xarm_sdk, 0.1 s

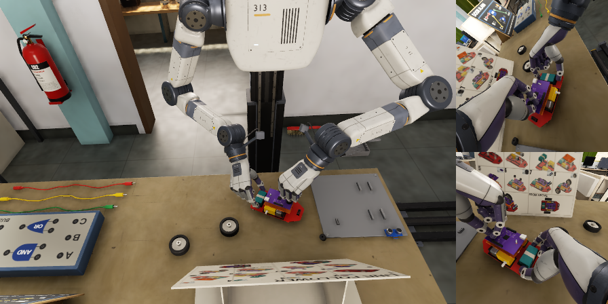R 381 -61 25, 17 51 -84, 96 -27 3, 33, tips 21 15 124, 16 83 125, 6 44 73, -10 40 65, -22 40 58. L 411 31 69, -1 3 -100, -38 92 3, 0, tips 11 -43 123, 23 -50 123, 6 -45 70, -10 -41 62, -22 -40 56. Base. Camera 932 -108 771, -72 -5 -70, -1 100 -7
right.set_servo_cartesian([380.8, -60.5, 24.5, 178.0, -32.3, 75.2])
right.set_gripper_position(290)
right.move_thumb(20.8, 15.4, 123.9)
right.move_index(15.7, 82.6, 124.9)
right.move_middle(6.1, 43.7, 73.2)
right.move_ring(-9.6, 40.0, 65.1)
right.move_little(-21.6, 39.7, 58.5)
left.set_servo_cartesian([411.3, 31.3, 69.2, 178.3, 0.3, -157.4])
left.set_gripper_position(0)
left.move_thumb(10.6, -43.2, 123.2)
left.move_index(22.7, -50.3, 122.9)
left.move_middle(6.4, -44.7, 70.1)
left.move_ring(-9.8, -41.3, 62.2)
left.move_little(-21.5, -40.5, 56.1)
base.move(0.0, 0.0, 0.0)

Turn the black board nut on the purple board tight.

right.set_servo_cartesian([378.5, -60.7, 14.7, 179.3, -31.7, 74.8])
right.set_gripper_position(281)
right.move_thumb(15.1, 15.4, 123.9)
right.move_index(15.4, 79.0, 125.0)
right.move_middle(6.1, 43.7, 72.5)
right.move_ring(-9.6, 40.0, 65.3)
right.move_little(-21.5, 39.7, 58.5)
left.set_servo_cartesian([413.8, 31.1, 68.5, 178.3, 0.3, -157.4])
left.move_thumb(0.6, -36.8, 123.8)
left.move_index(28.3, -59.1, 125.5)
left.move_middle(6.4, -44.7, 70.2)
left.move_ring(-9.9, -41.2, 61.5)
left.move_little(-21.3, -40.5, 56.1)
base.move(0.0, 0.1, 0.0)
